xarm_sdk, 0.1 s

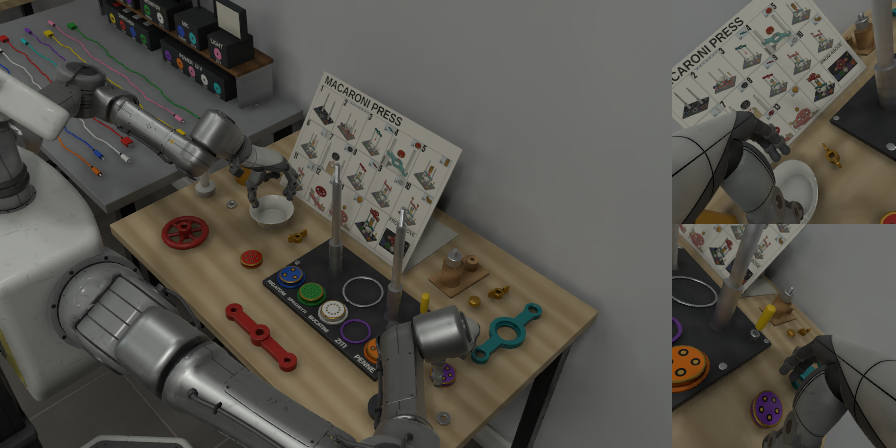R 572 -416 811, 0 0 -100, 96 29 0, 78, tips 11 4 134, 26 98 136, 6 98 135, -11 44 71. L 601 124 852, 0 0 -100, -97 23 0, 61, tips 12 -12 134, 26 -89 135, 7 -89 135, -11 -43 71. Base. Camera -134 -847 1869, 52 53 -67, 73 -68 2
right.set_servo_cartesian([572.0, -415.6, 810.6, 180.0, -0.1, 106.7])
right.set_gripper_position(636)
right.move_thumb(11.0, 4.1, 134.0)
right.move_index(26.1, 97.7, 135.7)
right.move_middle(6.4, 97.9, 135.1)
right.move_ring(-10.9, 43.6, 71.1)
left.set_servo_cartesian([600.7, 123.7, 852.4, 180.0, -0.3, -103.3])
left.set_gripper_position(502)
left.move_thumb(12.3, -12.0, 133.7)
left.move_index(26.0, -89.5, 135.5)
left.move_middle(7.1, -89.4, 135.3)
left.move_ring(-10.6, -43.3, 71.0)
base.move(0.0, 0.0, 0.0)

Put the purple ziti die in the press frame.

right.set_servo_cartesian([572.1, -415.9, 810.6, 180.0, -0.1, 106.7])
right.set_gripper_position(637)
right.move_thumb(11.2, 3.8, 134.1)
right.move_index(26.1, 97.9, 135.7)
right.move_middle(6.3, 98.1, 135.1)
right.move_ring(-10.7, 43.8, 71.5)
left.set_servo_cartesian([616.0, 147.4, 837.3, 180.1, 0.1, -99.6])
left.set_gripper_position(503)
left.move_thumb(12.3, -11.6, 133.7)
left.move_index(26.0, -89.6, 135.5)
left.move_ring(-10.6, -43.3, 70.3)
